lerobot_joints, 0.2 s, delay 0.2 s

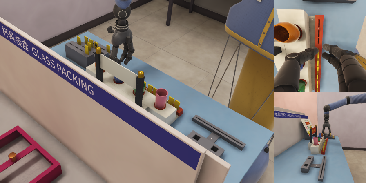R joints 107 49 -120 112 -70 4 -42, 691 -318 109, -2 0 -100, -97 -23 2, 11, tips 0 -17 177, 15 16 178, -15 16 178. Torso joints 694. Base. Camera 1329 681 942, -45 -61 -65, -83 56 6
{"j1.pos": 106.9, "j2.pos": 48.8, "j3.pos": -120.5, "j4.pos": 112.4, "j5.pos": -70.4, "j6.pos": 4.1, "j7.pos": -42.2, "grip.pos": 7, "thumb_x.pos": 0.0, "thumb_y.pos": -17.5, "thumb_z.pos": 176.6, "index_x.pos": 15.2, "index_y.pos": 16.2, "index_z.pos": 178.0, "middle_x.pos": -15.2, "middle_y.pos": 16.2, "middle_z.pos": 178.0, "t1.pos": 693.7, "forward.pos": 0.0, "left.pos": 0.0, "turn_left.pos": 0.0}

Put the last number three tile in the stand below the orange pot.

{"j1.pos": 110.1, "j2.pos": 55.6, "j3.pos": -122.1, "j4.pos": 108.6, "j5.pos": -72.8, "j6.pos": 6.0, "j7.pos": -53.5, "grip.pos": 8, "thumb_x.pos": 0.0, "thumb_y.pos": -17.7, "thumb_z.pos": 176.5, "index_x.pos": 15.2, "index_y.pos": 17.0, "index_z.pos": 178.0, "middle_x.pos": -15.2, "middle_y.pos": 16.5, "middle_z.pos": 177.9, "t1.pos": 694.2, "forward.pos": 0.0, "left.pos": 0.0, "turn_left.pos": 0.0}
